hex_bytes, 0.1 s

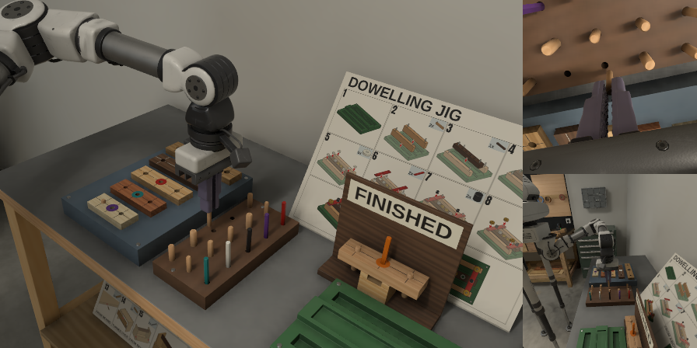R -63 509 696, -1 100 0, -63 0 -78, 6. Base. Camera 571, 3 54 84, 100 -5 0

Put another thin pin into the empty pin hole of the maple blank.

7358817DA800800800FFF800800800
